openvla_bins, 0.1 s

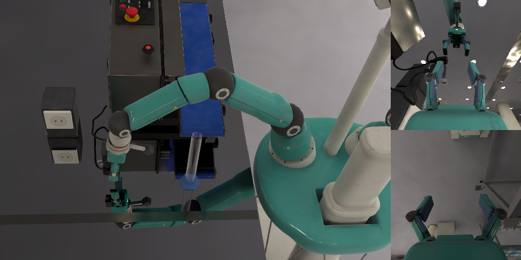R 664 -490 1839, -10 61 78, -99 0 -12, 96. L -251 121 1579, -20 59 78, -1 79 -61, 54. Camera 1380, 9 -61 -78

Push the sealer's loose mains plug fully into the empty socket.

128 128 128 128 128 128 255 126 121 126 132 130 123 136
